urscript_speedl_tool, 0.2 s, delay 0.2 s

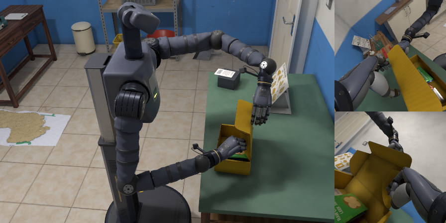R 271 1024 1079, 75 54 38, 48 -84 25, 0, tips 21 44 80, 18 45 124, 6 43 74, -10 41 66, -22 39 60. L 330 922 1159, -10 99 1, 23 2 97, 73, tips 15 -3 125, 21 -91 125, 4 -91 125, -12 -91 122, -28 -93 108. Base. Camera 1987, -4 60 80, 100 6 0

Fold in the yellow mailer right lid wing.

speedl(in_tool([-0.002, 0.010, 0.013, 0.00, 0.00, 0.00]), a=5) # right
rq_move(255) # right
set_thumb([0.000, 0.000, 0.000]) # right
set_index([0.000, 0.000, 0.000]) # right
set_middle([0.000, 0.000, 0.000]) # right
set_ring([0.000, 0.000, 0.000]) # right
set_little([0.000, 0.000, 0.000]) # right
speedl(in_tool([0.000, 0.000, 0.000, 0.00, 0.00, 0.00]), a=5) # left
rq_move(65) # left
set_thumb([0.000, 0.000, 0.000]) # left
set_index([0.000, 0.000, 0.000]) # left
set_middle([0.000, 0.000, 0.000]) # left
set_ring([0.000, 0.000, 0.000]) # left
set_little([0.000, 0.000, 0.000]) # left
set_base([0.000, 0.000, 0.00])
